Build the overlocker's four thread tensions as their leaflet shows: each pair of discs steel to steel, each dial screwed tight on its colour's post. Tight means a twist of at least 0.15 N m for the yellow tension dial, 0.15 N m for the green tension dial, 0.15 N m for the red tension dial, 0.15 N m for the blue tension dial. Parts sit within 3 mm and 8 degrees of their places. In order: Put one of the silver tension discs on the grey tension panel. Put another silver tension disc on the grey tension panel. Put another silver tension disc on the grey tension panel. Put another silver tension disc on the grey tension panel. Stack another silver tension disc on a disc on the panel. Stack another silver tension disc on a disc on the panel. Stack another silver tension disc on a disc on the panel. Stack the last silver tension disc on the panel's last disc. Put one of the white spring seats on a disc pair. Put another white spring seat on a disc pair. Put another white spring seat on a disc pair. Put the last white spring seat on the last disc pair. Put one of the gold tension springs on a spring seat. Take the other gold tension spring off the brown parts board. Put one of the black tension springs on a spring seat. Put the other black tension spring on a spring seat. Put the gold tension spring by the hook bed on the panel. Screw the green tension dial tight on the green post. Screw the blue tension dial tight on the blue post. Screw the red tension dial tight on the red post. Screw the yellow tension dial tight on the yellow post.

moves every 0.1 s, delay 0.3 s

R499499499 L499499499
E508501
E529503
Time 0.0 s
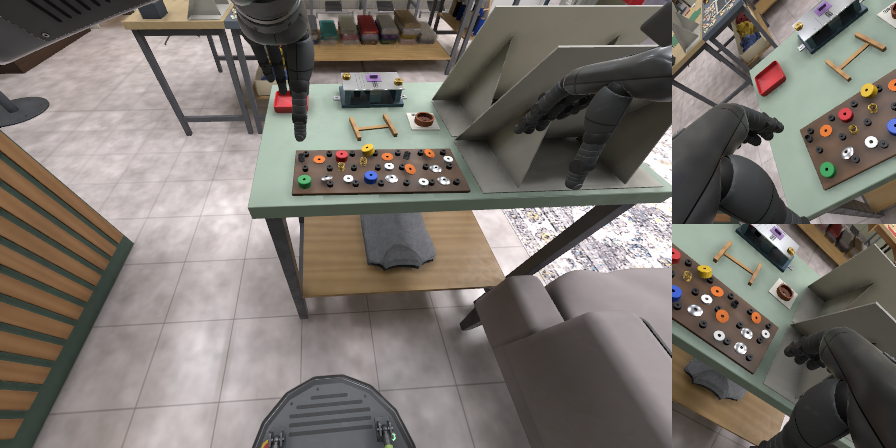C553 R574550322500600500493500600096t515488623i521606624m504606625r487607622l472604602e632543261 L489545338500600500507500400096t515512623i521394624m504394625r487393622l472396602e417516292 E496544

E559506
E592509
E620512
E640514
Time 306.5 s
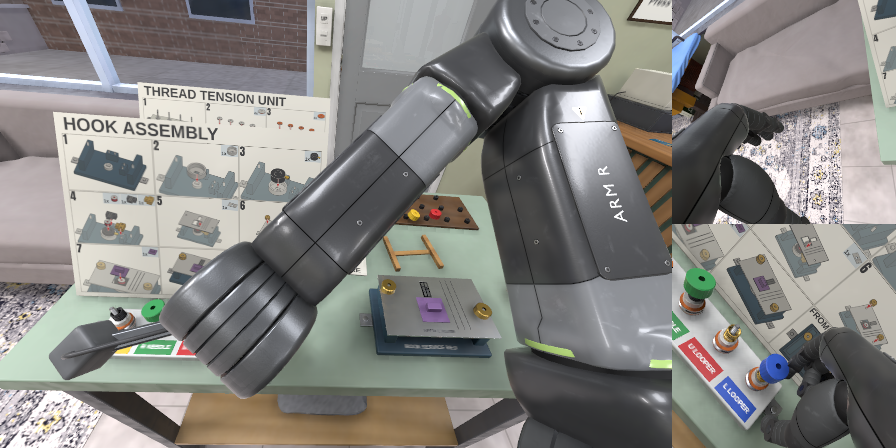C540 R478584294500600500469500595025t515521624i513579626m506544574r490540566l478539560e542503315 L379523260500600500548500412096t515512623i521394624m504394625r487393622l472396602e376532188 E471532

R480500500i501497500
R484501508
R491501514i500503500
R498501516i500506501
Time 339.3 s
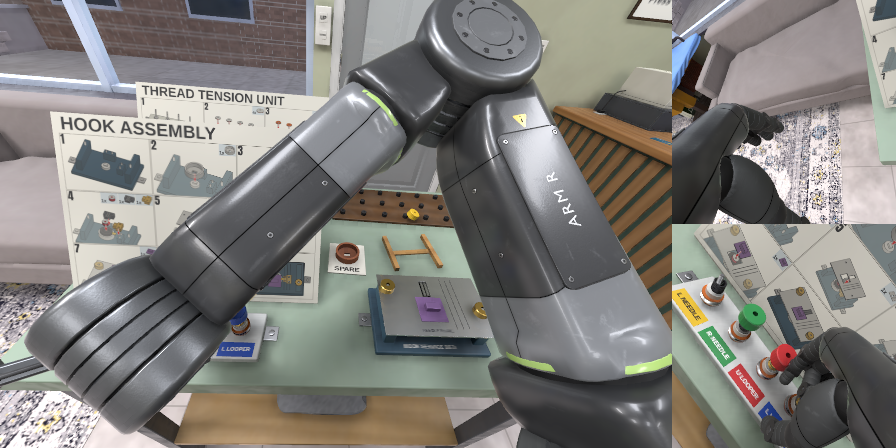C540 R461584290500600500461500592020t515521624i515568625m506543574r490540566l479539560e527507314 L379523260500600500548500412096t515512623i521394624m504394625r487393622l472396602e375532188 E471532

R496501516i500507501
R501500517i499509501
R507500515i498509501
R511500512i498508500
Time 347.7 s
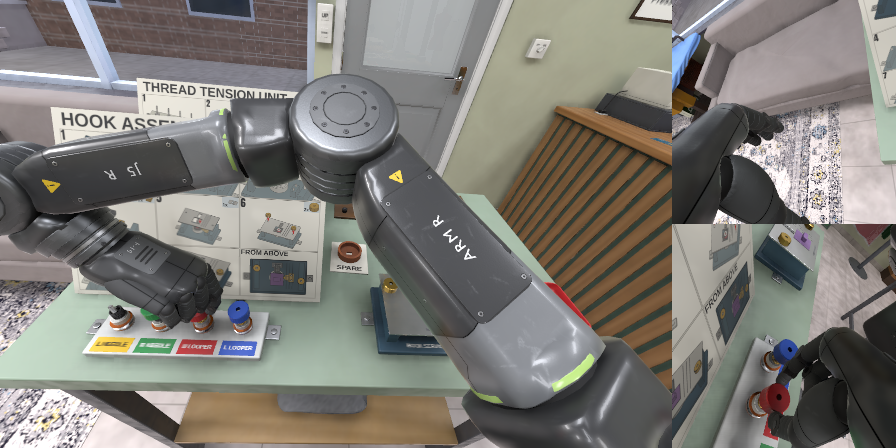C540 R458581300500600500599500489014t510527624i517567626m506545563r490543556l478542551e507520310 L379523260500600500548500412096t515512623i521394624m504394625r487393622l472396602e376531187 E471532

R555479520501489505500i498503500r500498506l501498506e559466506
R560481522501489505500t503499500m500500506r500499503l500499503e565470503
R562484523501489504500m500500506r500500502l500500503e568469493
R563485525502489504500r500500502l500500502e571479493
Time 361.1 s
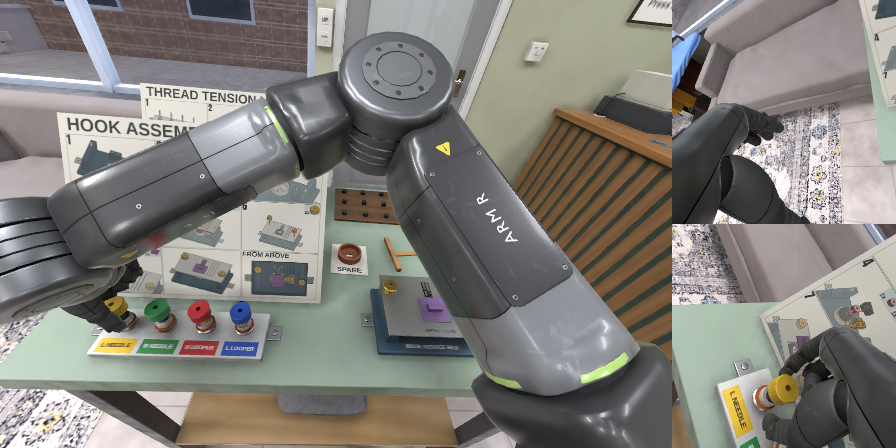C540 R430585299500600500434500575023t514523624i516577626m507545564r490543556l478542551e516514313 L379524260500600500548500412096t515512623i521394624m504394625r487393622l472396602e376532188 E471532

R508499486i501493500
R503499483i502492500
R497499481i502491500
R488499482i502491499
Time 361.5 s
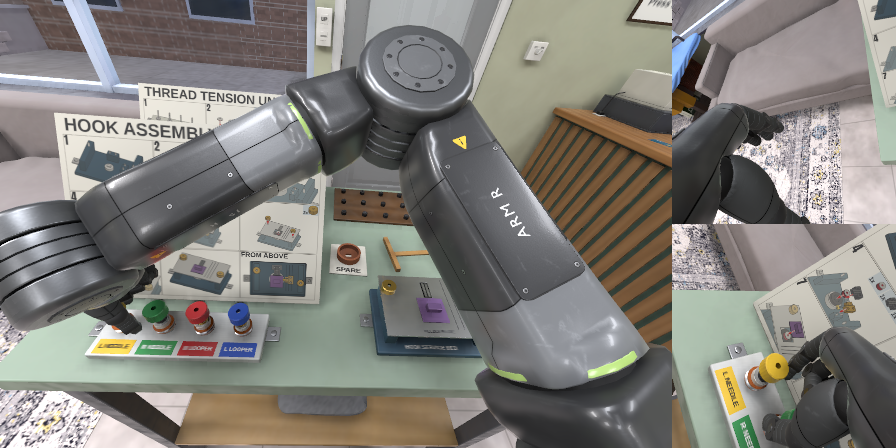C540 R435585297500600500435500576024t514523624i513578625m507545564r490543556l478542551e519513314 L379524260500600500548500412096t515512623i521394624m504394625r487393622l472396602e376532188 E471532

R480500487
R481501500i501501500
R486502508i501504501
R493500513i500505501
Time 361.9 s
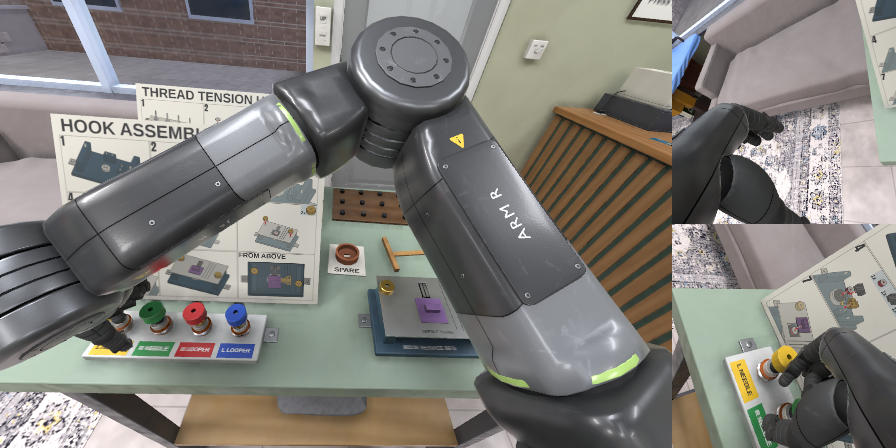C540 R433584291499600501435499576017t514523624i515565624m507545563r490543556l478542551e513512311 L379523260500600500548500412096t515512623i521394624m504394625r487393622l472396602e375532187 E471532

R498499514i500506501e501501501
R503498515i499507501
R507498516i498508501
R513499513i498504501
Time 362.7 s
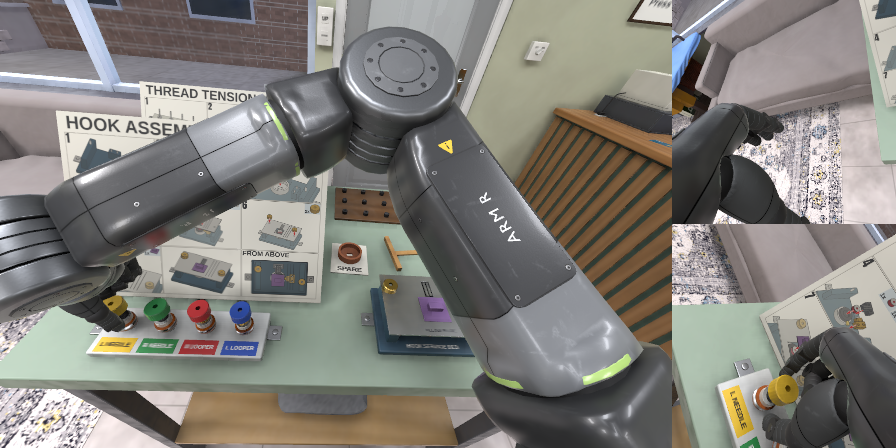C540 R430584299500600500434500575023t514523624i516577626m507545563r490543556l478542551e516514313 L379523260500600500548500412096t515512623i521394624m504394625r487393622l472396602e376532188 E471532

R509499486i501493499
R503499482i502491499
R497499480i502490499
R488499482i502492499
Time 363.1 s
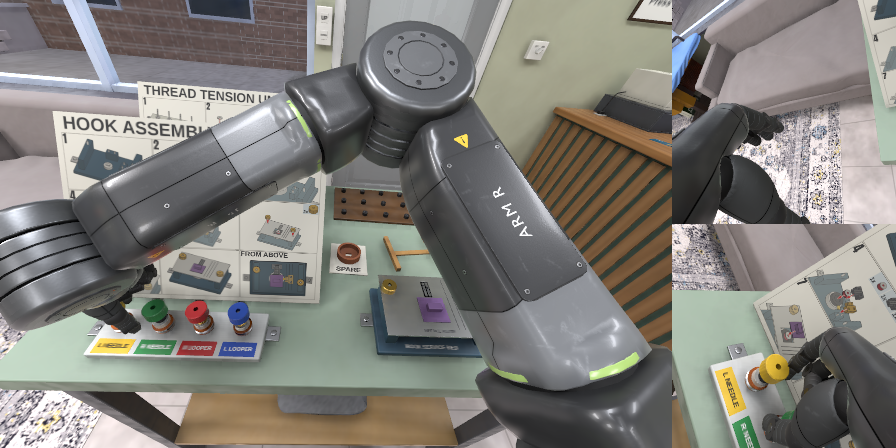C540 R435585297500600500435500576024t514523624i513578625m507545563r490543556l478542551e519512313 L379523260500600500548500412096t515512623i521394624m504394625r487393622l472396602e376532188 E471532

R481500490i502498500
R482502501i501502501
R487502508i501505501
R493500513i500506501
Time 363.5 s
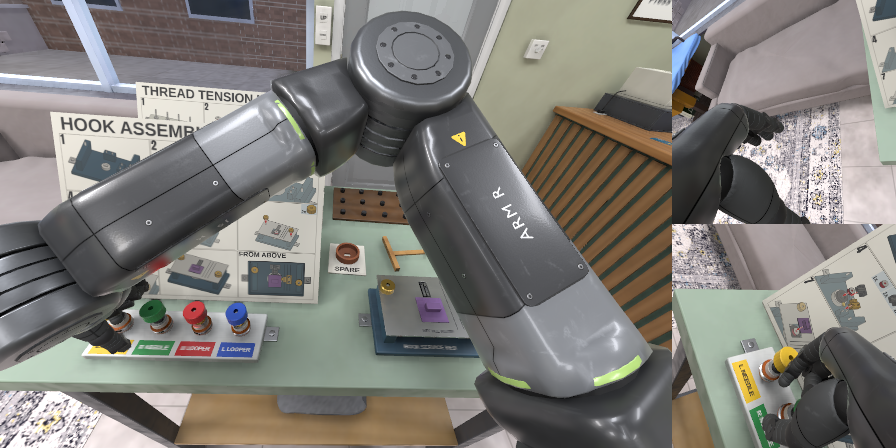C540 R434584291499600501435499576018t514523624i515566624m507545563r490543556l478542551e515511311 L379523260500600500548500412096t515512623i521394624m504394625r487393622l472396602e375532188 E471532

R497499514i499506501
R502498515i499507501
R506498514i498506501
R507499510i498503500
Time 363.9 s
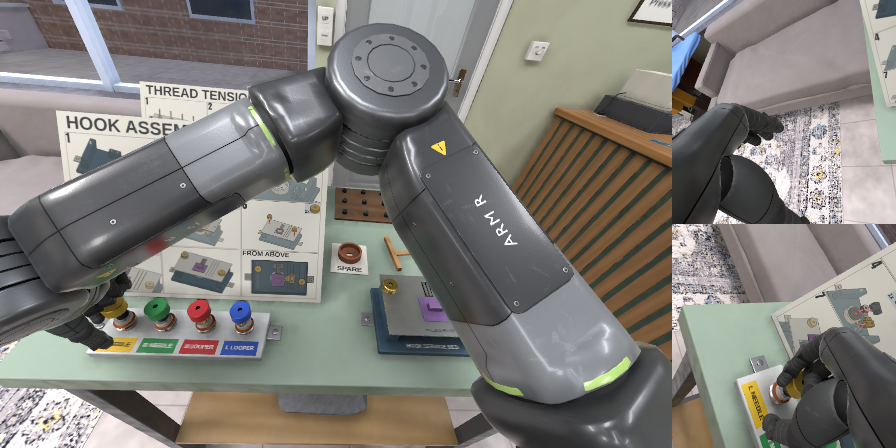C540 R428585294500600500434500575018t514523624i517567624m507545563r490543556l478542551e513514311 L379523260500600500548500412096t515512623i521394624m504394625r487393622l472396602e376532188 E471532

hold
Ri499498500
Ri499497500
Ri499496500
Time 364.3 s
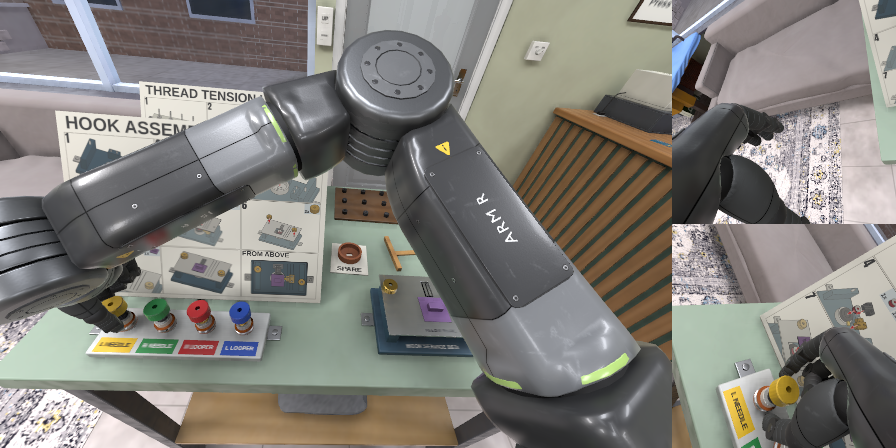C540 R429585298500600500434500575022t514523624i515576626m507545563r490543556l478542551e515514313 L379523260500600500548500412096t515512623i521394624m504394625r487393622l472396602e376532188 E471532

Ri500495499
hold
R502499498i501495499
Ri501494499
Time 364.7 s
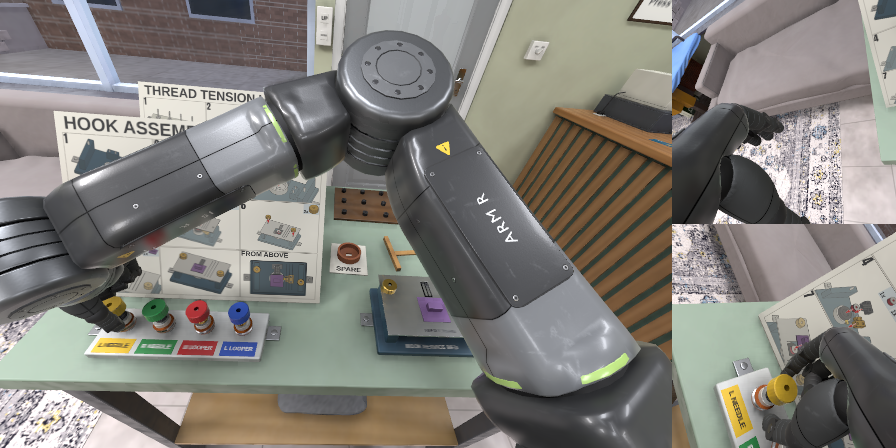C540 R429585298500600500434500575023t514523624i514576626m507545563r490543556l478542551e515514313 L379523260500600500548500412096t515512623i521394624m504394625r487393622l472396602e376532188 E471532

hold
Ri501493499
Ri501492499
R504498499
R510499501i502491499
R514499500
R516499496i501490499
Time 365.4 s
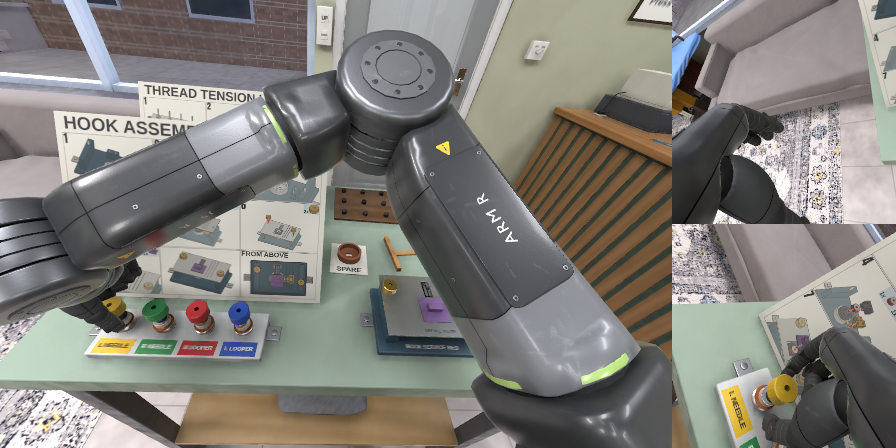C540 R429585298500600500435500576022t514523624i514575625m507545563r490543556l478542551e515514312 L379523260500600500548500412096t515512623i521394624m504394625r487393622l472396602e376532188 E471532

R515499490i501488498
R512499485
R506499482i502490498
R499499481i502495499e491495492
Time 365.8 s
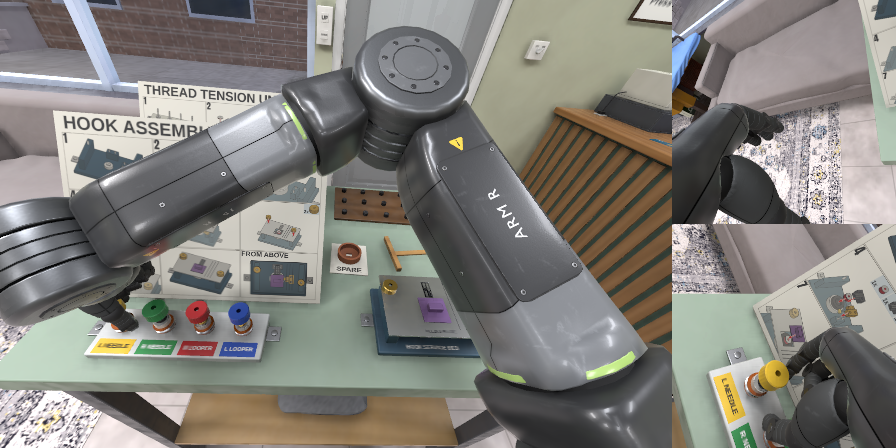C540 R435585298500600500435500576022t514523624i514573625m507545563r490543556l478542551e519513314 L379523260500600500548500412096t515512623i521394624m504394625r487393622l472396602e376532187 E471532

R492500485i501499500e487496490
R487500491i501503501e486501492
R486500499i500505502
R487499505i500507502
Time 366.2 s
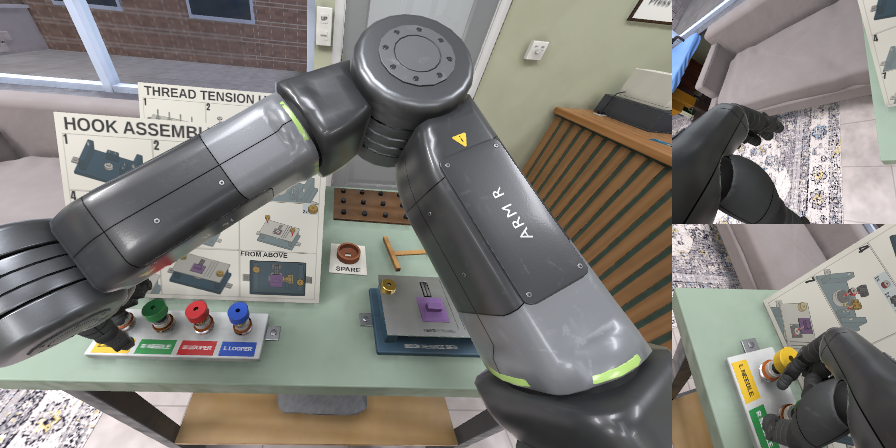C540 R435585292500600500434500575016t514523624i516563623m507545563r490543556l478542551e517512313 L379523260500600500548500412096t515512623i521394624m504394625r487393622l472396602e376532188 E471532

R491499510i499507501e495512505
R495500513i499507501e499515509
R499499514i498506500e502513509
R504499515i498507501e507506508
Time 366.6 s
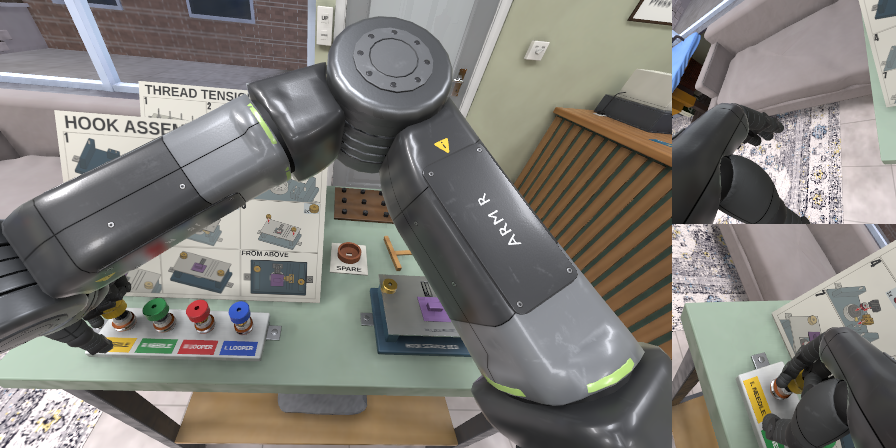C540 R429585292500600500434500575018t514523624i517567625m507545563r490543556l478542551e513512310 L379523260500600500548500412096t515512623i521394624m504394625r487393622l472396602e376532188 E471532

R510499513
R515499508i498502500
R516499503i499498499
R515499497i499496499
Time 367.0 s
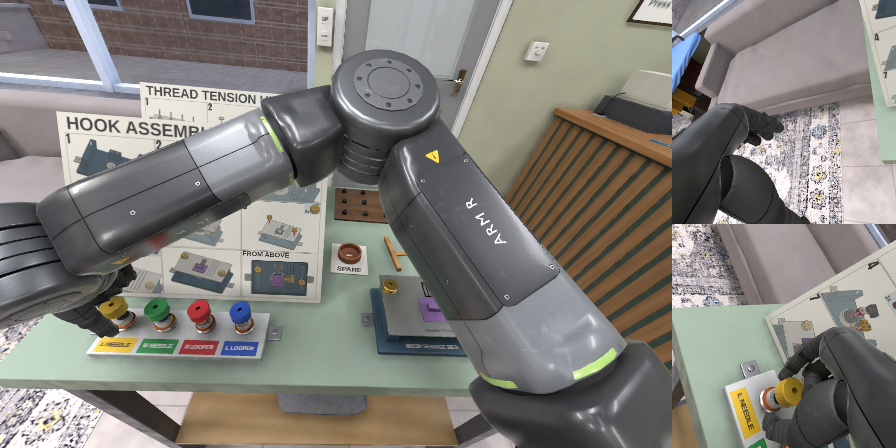C540 R429585298500600500434500575023t514523624i516576626m507545563r490543556l478542551e515518315 L379524260500600500548500412096t515512623i521394624m504394625r487393622l472396602e376532188 E471532

R513499491i500494499
R510499487i501493499
R506498484i502491499
R500499481i502490500
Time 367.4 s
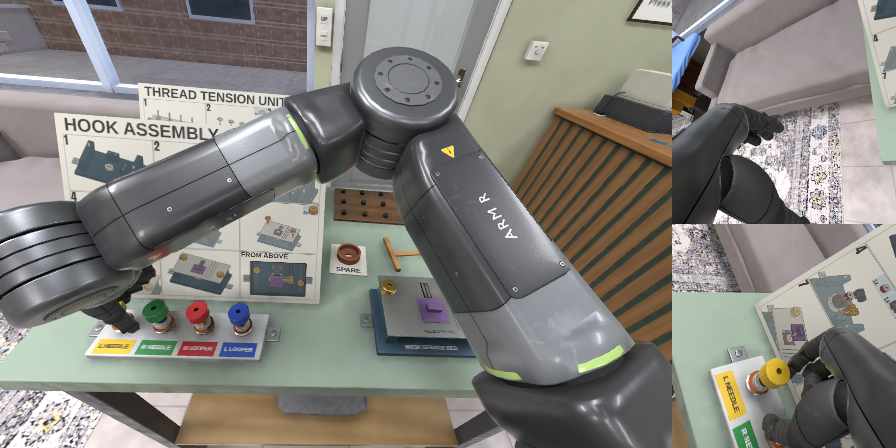C540 R434585298500600500435500576024t514523624i513579625m507545563r490543556l478542551e518517316 L379524260500600500548500412096t515512623i521394624m504394625r487393622l472396602e376532188 E471532

R492499481
R484499483i502492500
R482501495i502499500
R485501505i501502500
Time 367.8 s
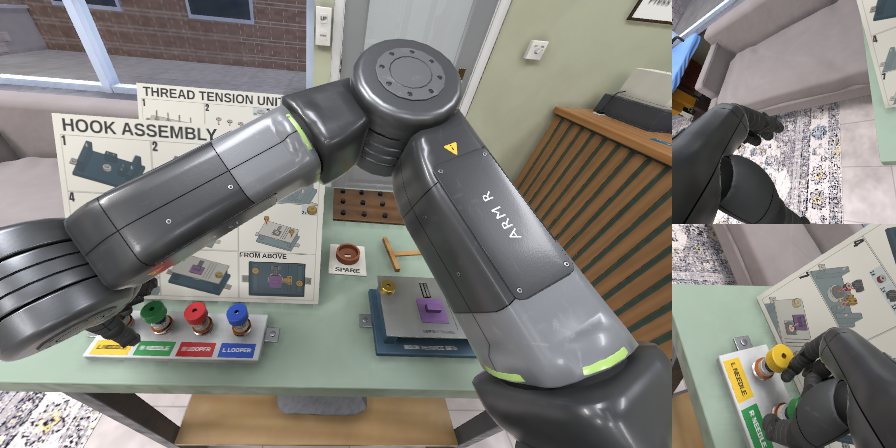C540 R435585293500600500436500577020t514523624i514570625m507545563r490543556l478542551e517515315 L379523260500600500548500412096t515512623i521394624m504394625r487393622l472396602e375532187 E471532

R490500511i500504500
R495499513i500505501
R500498513i499505501
R504498514i499507501
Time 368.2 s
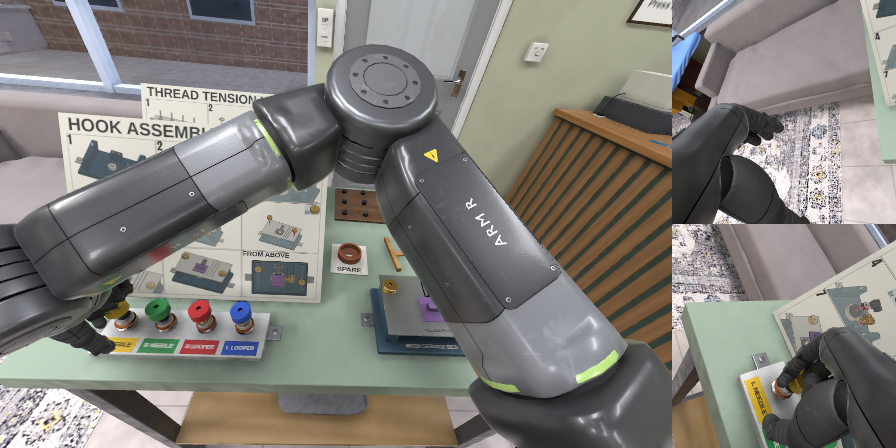C540 R429585292500600500434500575018t514523624i517567624m507545563r490543556l478542551e513517313 L379524260500600500548500412096t515512623i521394624m504394625r487393622l472396602e376532188 E471532

R505498515i498506501
R502497512i498502500
R498496507i498500500
Rt500499500i499498499m500499504r500498502l500499501
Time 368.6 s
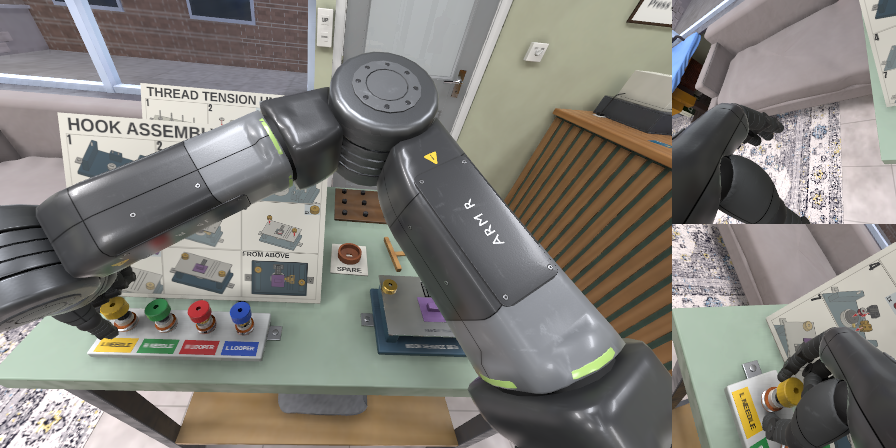C540 R428585298500600500434500575022t514523624i516574626m507545563r490543556l478542551e515518315 L379524260500600500548500412096t515512623i521394624m504394625r487393622l472396602e376532188 E471532

Ri500498500m500499507r500499504l501497503
Rt500498500m500499507l500499503
Rm500500506r500499507l501499506
R504499499m500500504
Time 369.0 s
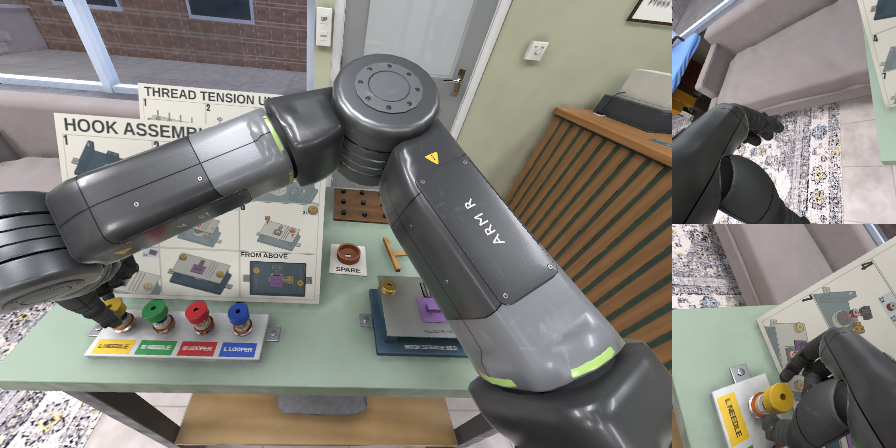C540 R427585300500600500434500575021t514522624i515573625m507544567r490541558l478541553e514518315 L379524260500600500548500412096t515512623i521394624m504394625r487393622l472396602e376532188 E471532

R507501497l501499504
R510501497r500500502
R513501500
R515500500
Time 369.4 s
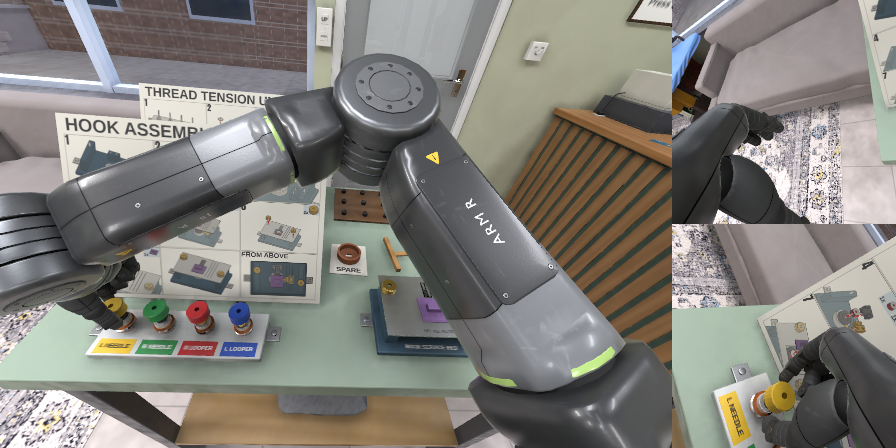C540 R428585299500600500434500575022t514521624i515573626m507543573r490540565l479539558e515518315 L379524260500600500548500412096t515512623i521394624m504394625r487393622l472396602e376532188 E471532

R516500497m500500501
R514499492i500495499
R511499487i501493499
R506499483i501492499
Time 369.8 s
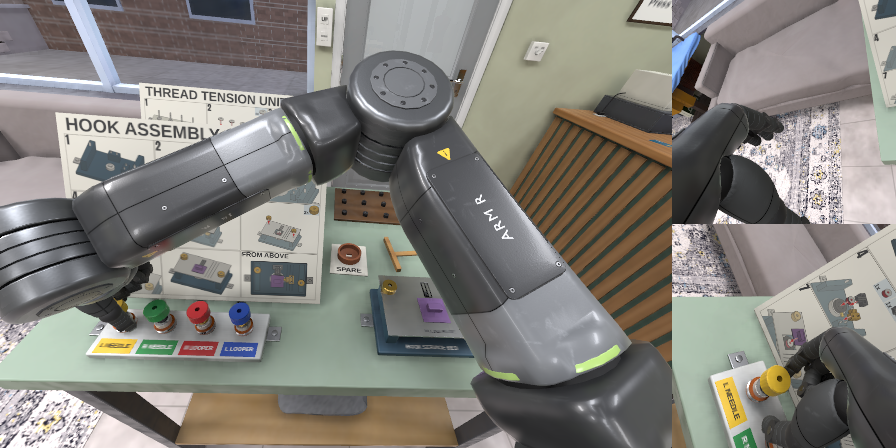C540 R432585299500600500435500576024t514521624i515577626m507544574r490540566l479539559e518518316 L379524260500600500548500412096t515512623i521394624m504394625r487393622l472396602e376532188 E471532

R500499481i501493499
R493499482i502493499
R484499486i502496500
R482501496i501500501
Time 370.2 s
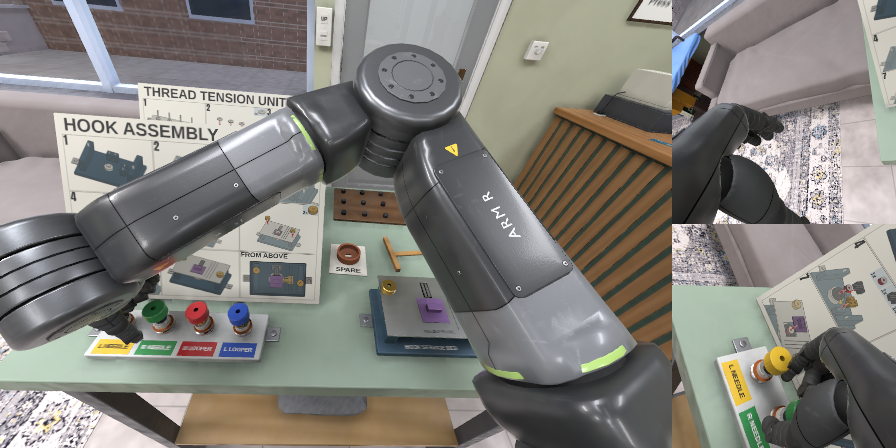C540 R436585294500600500436500577022t514521624i514572625m507543574r490540566l479539559e518516315 L379523260500600500548500412096t515512623i521394624m504394625r487393622l472396602e375532187 E471532

R485502504i501504501
R490501511t501500500i500507501
R495500514i499508501
R499499516i498508501
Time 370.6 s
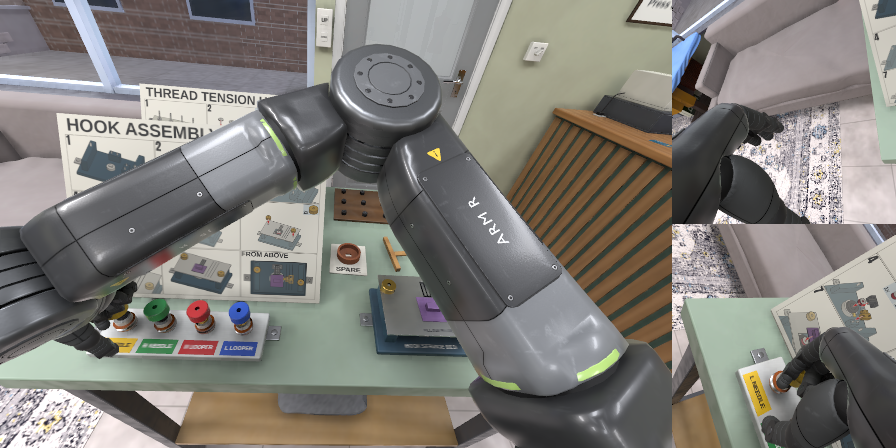C540 R430585291500600500434500575018t514521624i516565624m507543574r490540566l479539559e513517314 L379524260500600500548500412096t515512623i521394624m504394625r487393622l472396602e376532188 E471532

R502498518i497509501
R504498519i497511501
R503497514
R499496505i499501500
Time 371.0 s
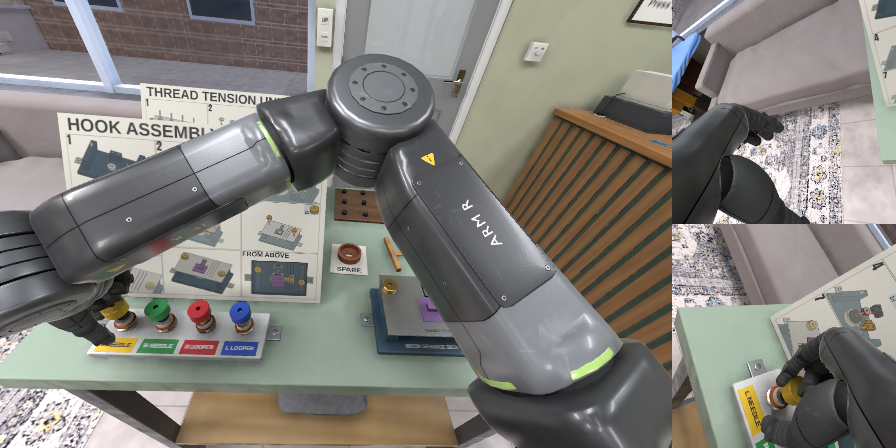C540 R427586296500600499433500575020t515521624i517568625m507544574r490540566l479539559e513519314 L379524260500600500548500412096t515512623i521394624m504394625r487393622l472396602e376532189 E471532

Ri500497500
hold
R501498499i501497500
hold
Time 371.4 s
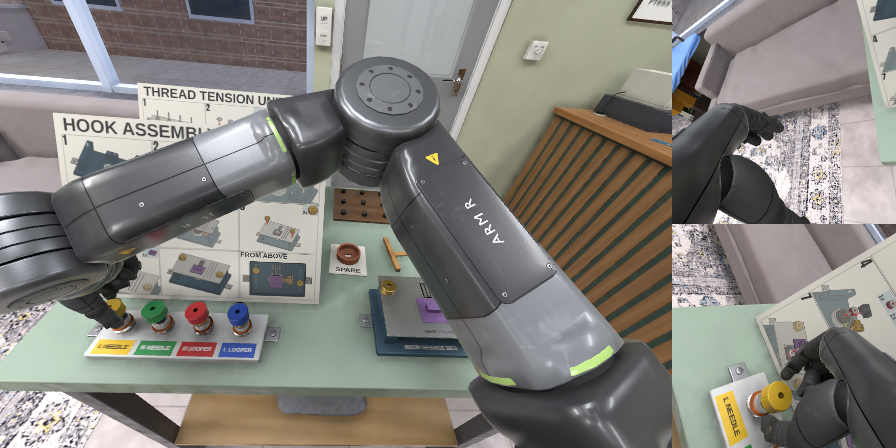C540 R427585300500600500434500575024t515521624i514576625m507544574r490540566l479539559e514519315 L379524260500600500548500412096t515512623i521394624m504394625r487393622l472396602e376532188 E471532

Ri500499500
hold
R502499500
hold
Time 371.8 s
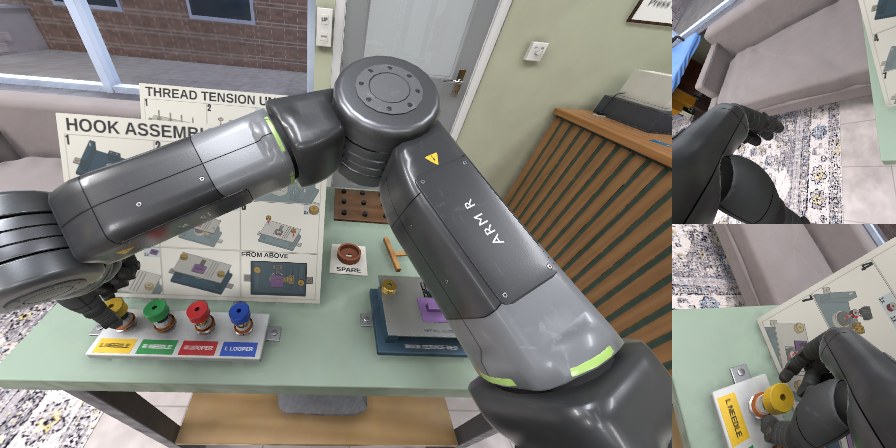C540 R427584300500600500434500575023t515521624i515573625m507544574r490540566l479539559e514519315 L379524260500600500548500412096t515512623i521394624m504394625r487393622l472396602e376532188 E471532

hold
R501499500
hold
Rt500501501i500497500
Rt500504501i500495500
Rt500504500i500494500
Rt500506500i500494500
Rt500506500i500494500
